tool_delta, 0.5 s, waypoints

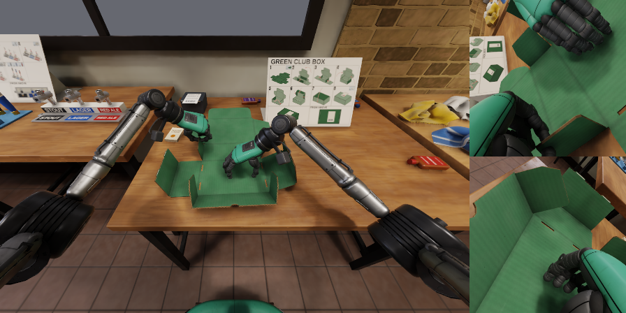R 25 423 342, -1 100 1, -100 -1 1, 66, tips 15 6 124, 21 87 126, 5 88 125, -13 88 121, -28 90 109. L -129 381 475, -3 94 34, -100 0 -7, 0, tips 18 -38 106, 19 -51 109, 6 -44 69, -10 -40 61, -21 -40 55. Base. Head 0 32. Camera 440, 0 70 71, 100 0 0

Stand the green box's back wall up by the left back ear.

R500499519501502500499t500502501i499503500m500501501r500500500l500501500 L539500472500479499500t502485490i503516488m500500495r500499496l500499497 B500500500 E498501
